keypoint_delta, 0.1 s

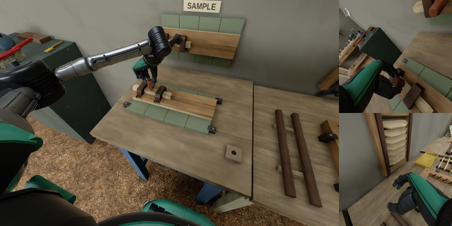R 533 324 344, -4 77 64, 100 0 6, 48, tips 15 15 125, 24 78 125, 6 78 125, -10 40 66, -21 39 59. L -100 357 484, 0 100 1, 72 0 -69, 23, tips 15 -27 124, 24 -65 125, 6 -65 125, -10 -43 56, -22 -42 51. Base. Head 22 44. Camera 466, -3 77 64, 100 4 0

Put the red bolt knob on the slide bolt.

R499500500496499499505499500i500500500m500500500r500500499l501500500 L499501500480501504521501497t502483495i499509497m500507498r500500501l500500500 B500500500
